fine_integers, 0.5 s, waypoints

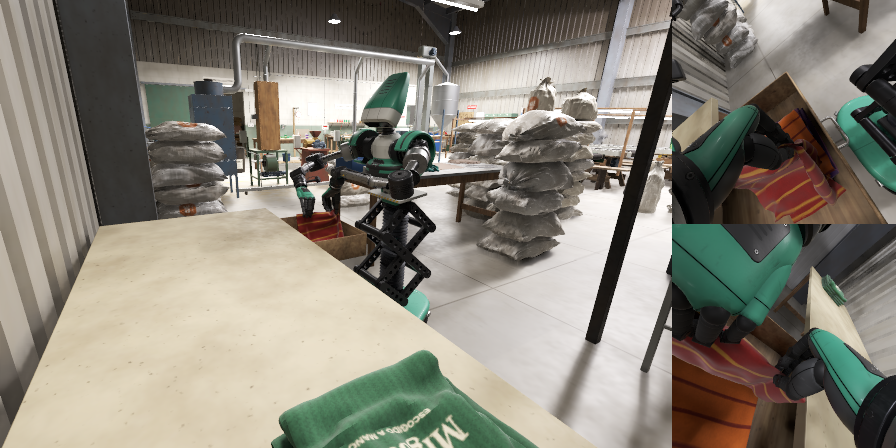R 488 -10 854, 8 16 -98, 1 99 16, 0, tips 15 31 124, 21 46 124, 4 46 125, -12 47 121, -28 88 110. L 345 -18 854, -5 11 -99, 1 99 11, 0, tips 15 -36 125, 21 -49 125, 5 -48 126, -12 -47 122, -27 -49 110. Base. Camera 1122 1356 1268, -47 -83 -29, -87 49 1
48800,-1003,85394,290,30529,2429,0,1480,3135,12359,2062,4613,12412,405,4597,12469,-1244,4653,12108,-2806,8801,10963,34469,-1790,85390,-92,-30866,-1708,0,1455,-3623,12492,2117,-4884,12519,466,-4820,12590,-1239,-4737,12201,-2725,-4889,10954,0,0,0

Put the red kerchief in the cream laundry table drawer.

48790,-10202,78425,309,30459,2865,0,1964,6763,10612,1851,2678,11323,491,3555,11843,-1250,4666,12110,-2781,8860,10975,34165,-10912,78466,-98,-30814,-2195,0,2019,-7755,10256,1827,-2617,11390,567,-3558,11874,-1235,-4718,12191,-2798,-4946,10943,-4,-17,2
